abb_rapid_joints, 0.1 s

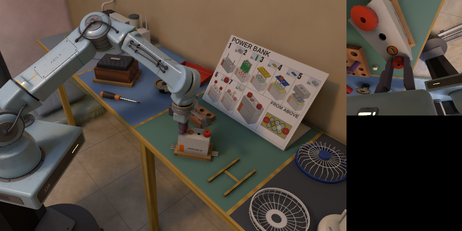R joints -59 62 -72 93 37 87 144, 577 192 101, 0 0 -100, -24 -97 0, 22. Torso joints 501. Base. Camera 706 -486 725, -18 76 -63, 97 23 0
MoveAbsJ [-59.3,62.2,-72.1,93.1,36.5,86.6,143.7], vmax, fine, tool0;
g_MoveTo 22.4;
Set_torso [501.0];
Set_base [0.0,0.0,0.0];

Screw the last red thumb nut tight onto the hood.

MoveAbsJ [-59.8,63.2,-73.5,93.4,37.3,88.0,148.5], vmax, fine, tool0;
g_MoveTo 15.7;
Set_base [0.0,-0.1,0.0];
